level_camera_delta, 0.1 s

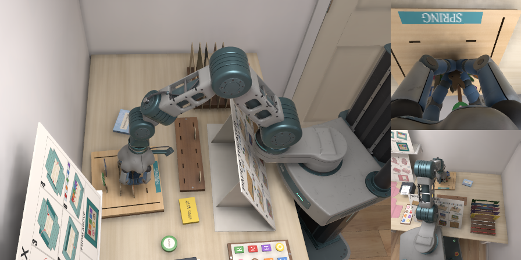R -117 1160 652, -13 99 -10, -57 -16 -81, 3, tips 0 -11 156, 11 0 157, 0 12 157, -12 0 156. Base. Camera 2017, 6 80 59, 100 -7 0

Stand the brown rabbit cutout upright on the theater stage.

R499506503495500499497t500513493i479500487m500479487r518500489 B500500500
